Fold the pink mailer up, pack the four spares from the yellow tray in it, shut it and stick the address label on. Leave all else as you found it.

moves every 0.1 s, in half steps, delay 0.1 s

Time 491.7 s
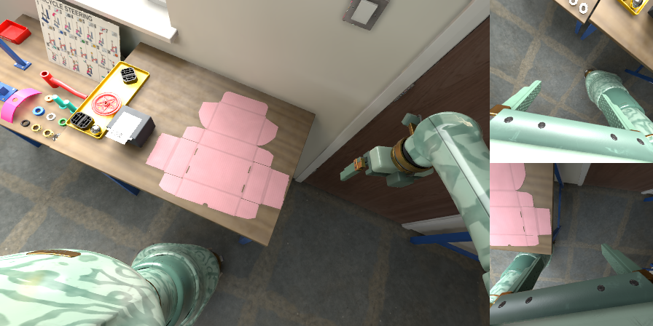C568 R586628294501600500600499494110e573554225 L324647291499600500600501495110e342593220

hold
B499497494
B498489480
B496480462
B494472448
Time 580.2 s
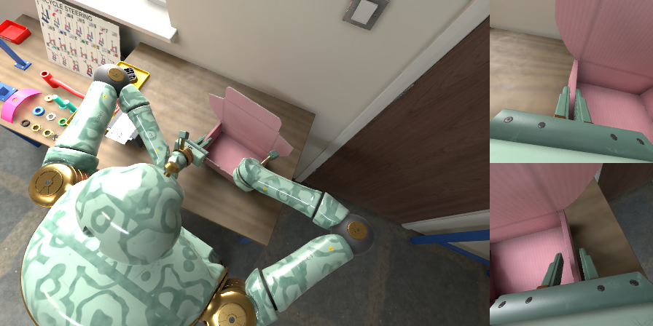C568 R530699321524591535582500443032e574634261 L482701354549545574584499445009e416642363

R491442488474500518500
R493464492484500512500
R497486496
hold
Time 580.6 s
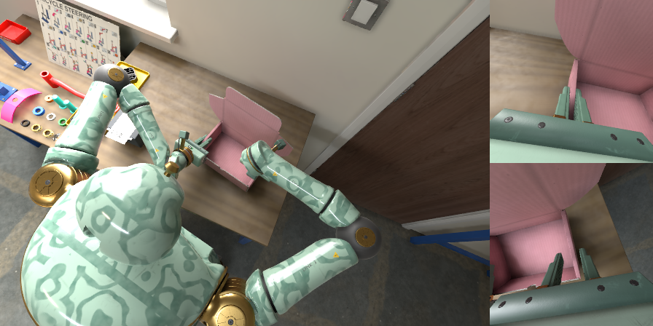C568 R529689319515597522582500443032e574628259 L482701354549545574584499445009e416642363

hold
L500500500502498501517
L500498500502498501523e494512503
L500498500500500500500
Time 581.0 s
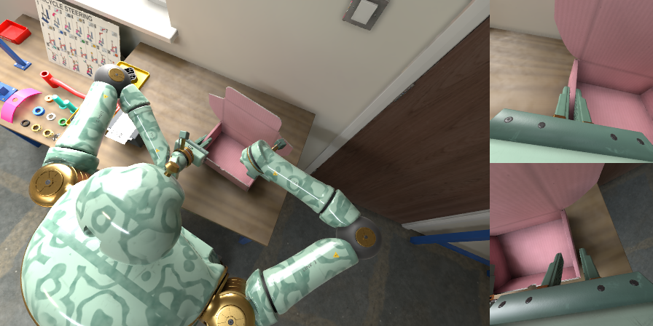C568 R529689319515597522582500443032e574628259 L482701354548545575584500446024e417642363

R498500499
hold
L500496500498500504500
L497484496482500513500e474478502
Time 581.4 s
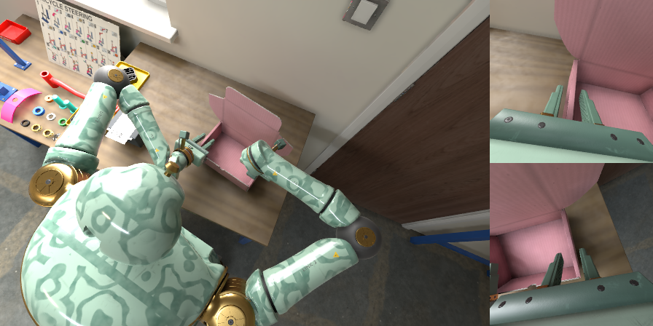C568 R529689319515597522582500443032e574628259 L482701354548546575584500446032e415644363

L497468494463500525500e456452501
L495466493456500530500e455436498
L496472491453500531500
L498478492453500531500
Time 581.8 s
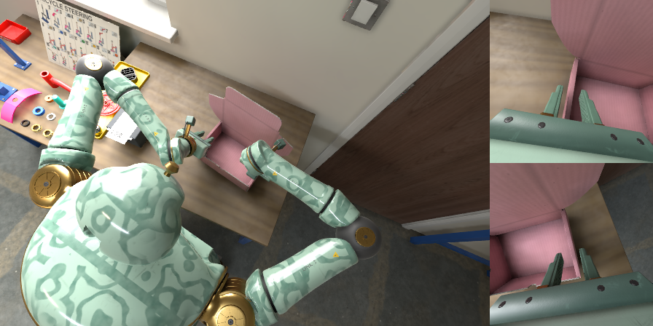C568 R528689319515597522582500443032e574628259 L482695353538571560584501446032e409635363

L497478494451500530500
L497478494451500530500
L497480494457500529500
L498486495471500519500
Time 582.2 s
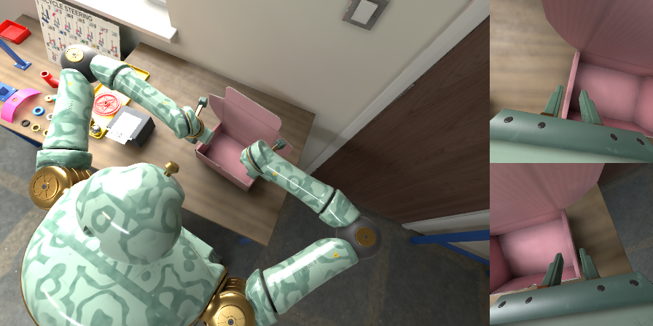C568 R528689319515597522582500443032e574628259 L481690352519593530584500446032e405626361

hold
L497500496
hold
R501496498499504502504 L492500502502502501507
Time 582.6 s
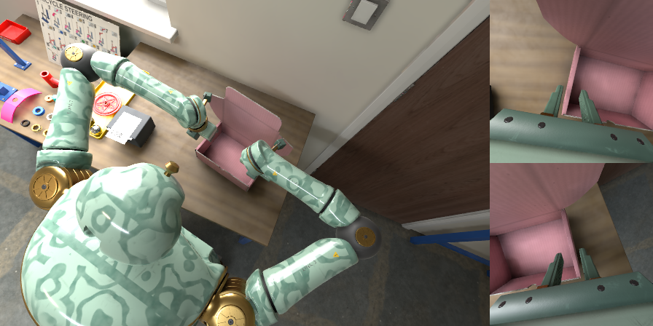C568 R528689319515597522582500443032e574628259 L481689351514597522584500446032e406625361

R516478491497524505500 L459500516500512504500
R533458482495544509507 L422498530497524505508
R539446476493552512500 L401498534497530505500
R539446476493554512511 L401500534496530507508
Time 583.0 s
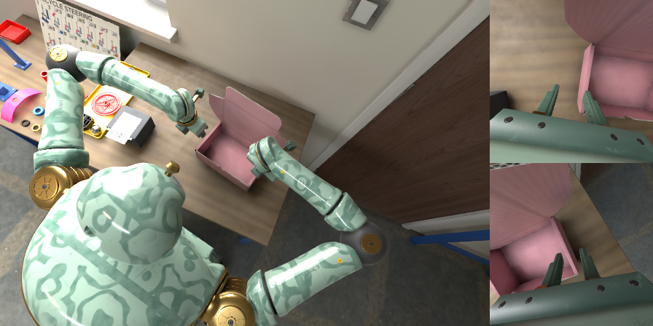C568 R533683317514598516568502427032e575626256 L470689355514597519577501436047e396627361

R541448475493556512500 L403500535498530508500
R543448476493556512504 L402500537498532508507
R540446477493554512500 L400500536498532508500
R540446477493554512503 L400498536496530507508
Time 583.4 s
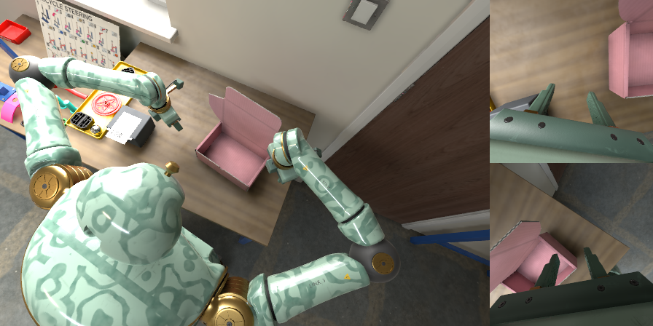C568 R542672312508599507533504406047e577623249 L449689363513598514560503420062e372633356

R540448477493554512500 L402498537498530508500
R538452477493550512500 L402500537498530508507
R522470485494532506500 L402500537498530508500
R507490495 L402498537498530508508
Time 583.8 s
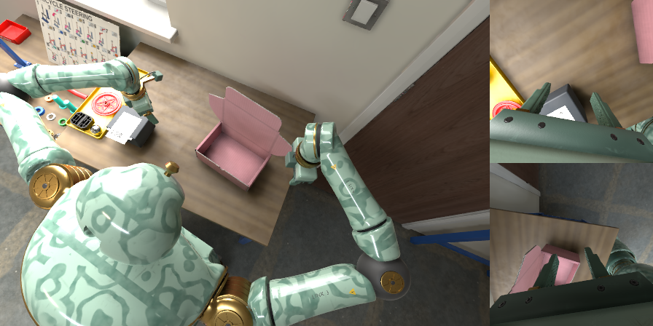C568 R551661307500600501495501400050e578620242 L428689371511599509540504408077e354639346

R500498500 L402500537498530508500
L402500537498532508507
L402498537498532508500
L402498537498530508507
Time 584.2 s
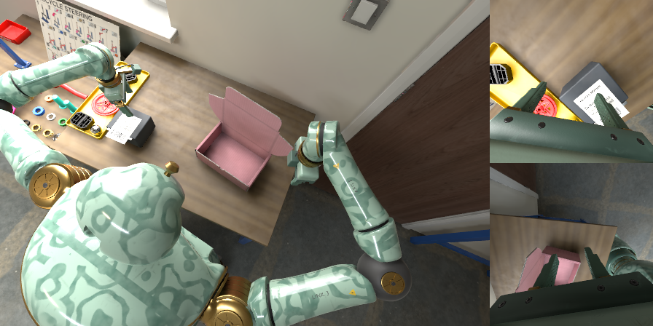C568 R551661307500600500494500400050e578619241 L406689379508600505517504402092e344643336

L401498539498530508500
L401500539498530508508
L402500537498530508500
L407502536498528508504
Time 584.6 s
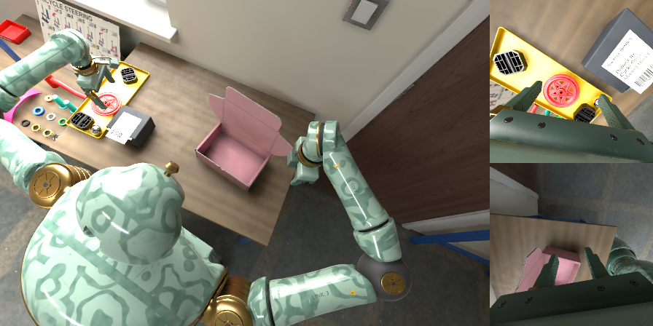C568 R551661307500600500494500400050e578619241 L385689387504600502495502400107e340645330

L422518530499524506500
L444536524500518504500
L468558512500510504500
L488570505
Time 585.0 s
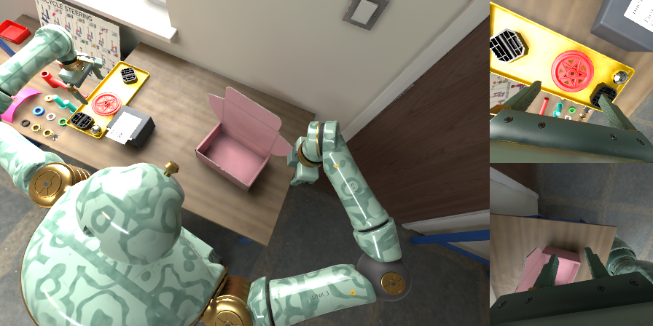C568 R551661307500600500494500400050e578619241 L370695392501600500478500402110e338646328

L497548501
L500516500
L501500498
hold
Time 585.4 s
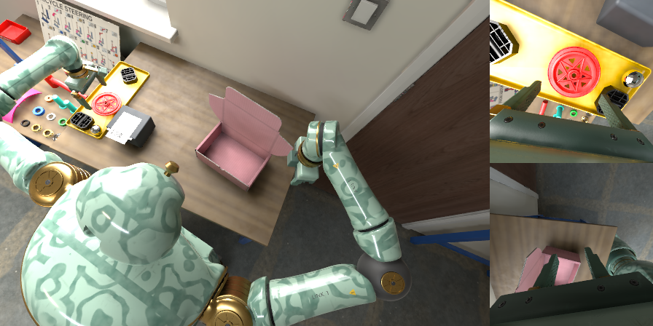C568 R551661307500600500494500400050e578619241 L370703393500600500478500402110e338646328

hold
hold
hold
L503498499
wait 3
